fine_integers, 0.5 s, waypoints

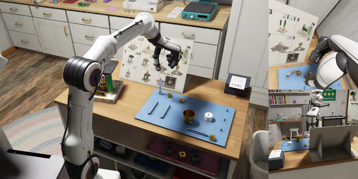R 654 -258 991, -1 0 -100, 59 -81 -1, 50, tips 22 26 177, 34 97 178, 9 98 178, -14 58 94, -30 55 85. Base. Camera -438 -347 1650, 78 19 -59, 20 -98 -5
65381,-25835,99129,-29828,-9720,62,5026,2162,2585,17686,3387,9729,17790,876,9754,17774,-1424,5753,9404,-3014,5523,8468,0,0,0

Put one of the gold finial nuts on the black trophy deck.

65329,-28452,89005,-29116,-11816,-74,3391,2184,4236,17485,3314,9258,17719,875,9284,17685,-1419,5746,9175,-3026,5552,8258,-19,2,0
